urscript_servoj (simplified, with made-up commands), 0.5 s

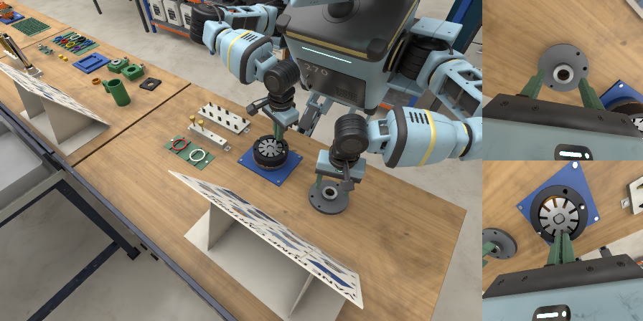R joints 139 12 -100 101 -74 81 -76, 441 9 921, 0 0 -100, -30 -95 0, 3. L joints 130 48 -98 112 -86 86 -98, 486 224 878, 1 0 -100, 33 -94 0, 66. Torso joints 342. Base. Camera 939 324 1522, -45 -44 -77, -64 77 -7
right: servoj([2.4314, 0.2118, -1.7474, 1.7680, -1.2910, 1.4114, -1.3304])
right: rq_move(249)
left: servoj([2.2679, 0.8454, -1.7179, 1.9479, -1.5065, 1.4988, -1.7118])
left: rq_move(102)
set_torso([0.342])
set_base([0.000, 0.000, 0.0000])

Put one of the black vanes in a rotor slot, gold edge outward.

right: servoj([2.4323, 0.2088, -1.7712, 1.7721, -1.2937, 1.3877, -1.3307])
right: rq_move(255)
set_base([0.000, 0.000, 0.0002])
